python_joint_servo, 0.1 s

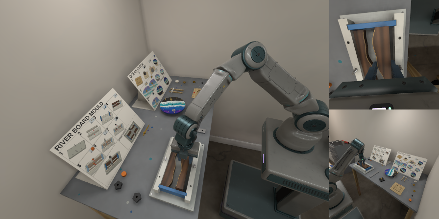R joints -1 48 52 95 137 -59 150, 505 318 71, 0 1 -100, -99 -12 0, 38. Torso joints 521. Base. Camera 384 656 704, 38 -65 -66, -90 -43 -9
arm.servo_j([-0.018, 0.837, 0.908, 1.650, 2.397, -1.026, 2.612])
arm.gripper.move(0.038)
torso.move(0.521)
base.move(0.000, 0.000, 0.000)

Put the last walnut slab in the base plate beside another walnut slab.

arm.servo_j([-0.022, 0.844, 0.901, 1.652, 2.390, -1.017, 2.617])
arm.gripper.move(0.028)
